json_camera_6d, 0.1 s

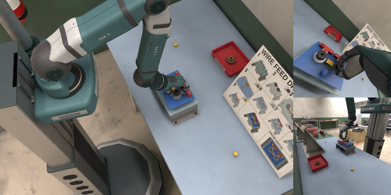R 122 -23 1339, 14 48 86, 94 -33 3, 23, tips 15 28 124, 24 67 125, 6 67 125. Base. Camera 2138, -12 -50 -86
{"arm": {"position": [0.122, -0.023, 1.339], "rotation": [-0.304, -0.808, 0.504, 0.942, -0.334, 0.032], "gripper": 0.023, "thumb": [0.015, 0.028, 0.124], "index": [0.024, 0.067, 0.125], "middle": [0.006, 0.067, 0.125]}, "base": [0.000, 0.000, 0.000]}

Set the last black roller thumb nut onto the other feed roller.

{"arm": {"position": [0.121, -0.023, 1.340], "rotation": [-0.305, -0.808, 0.503, 0.942, -0.334, 0.034], "gripper": 0.028, "thumb": [0.015, 0.025, 0.124], "index": [0.023, 0.070, 0.125], "middle": [0.006, 0.070, 0.125]}, "base": [0.000, 0.000, 0.000]}
